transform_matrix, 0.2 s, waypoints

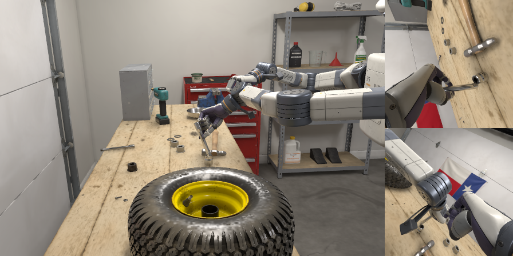R 583 -178 241, 42 39 -82, 60 55 58, 0, tips 21 44 80, 17 48 125, 6 43 74, -10 40 67, -22 38 59. L 697 -84 118, 47 56 -69, -66 74 16, 2, tips 13 -35 124, 17 -58 125, 7 -45 62, -10 -43 56, -22 -42 51. Base. Camera 564 1111 511, 14 -95 -29, -99 -14 -2
right matrix: -0.677 0.602 0.423 0.583 0.736 0.553 0.390 -0.178 0.001 0.576 -0.818 0.241; gripper: 0.000; thumb: 0.021 0.044 0.080; index: 0.017 0.048 0.125; middle: 0.006 0.043 0.074; ring: -0.010 0.040 0.067; little: -0.022 0.038 0.059
left matrix: -0.594 -0.655 0.466 0.697 -0.376 0.739 0.559 -0.084 -0.711 0.157 -0.685 0.118; gripper: 0.002; thumb: 0.013 -0.035 0.124; index: 0.017 -0.058 0.125; middle: 0.007 -0.045 0.062; ring: -0.010 -0.043 0.056; little: -0.022 -0.042 0.051
base: 0.000 0.000 0.000

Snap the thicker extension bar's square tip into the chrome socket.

right matrix: -0.677 0.602 0.423 0.583 0.736 0.553 0.390 -0.177 0.001 0.576 -0.818 0.240; thumb: 0.021 0.045 0.080; index: 0.017 0.049 0.125
left matrix: -0.457 -0.649 0.608 0.678 -0.329 0.758 0.563 -0.087 -0.826 0.057 -0.560 0.115; gripper: 0.000; thumb: 0.021 -0.061 0.113; index: 0.021 -0.031 0.112; little: -0.021 -0.041 0.051
